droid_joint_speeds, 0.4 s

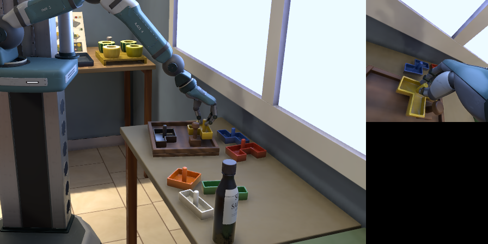R joints -86 57 82 4 9, 83 685 84, -9 2 -100, 19 98 0, 6, tips 16 36 124, 24 56 126, 6 56 125. Torso joints 633. Base. Camera 1595 563 647, -94 3 -35, 2 100 4

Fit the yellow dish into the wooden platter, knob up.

[0.00, 0.11, -0.06, -0.05, 0.00, 1.00, 0.000, 0.000, 0.000, 0.000, 0.000, 0.000, 0.000, 0.003, 0.003, 0.000, 0.000, 0.000, 0.000]
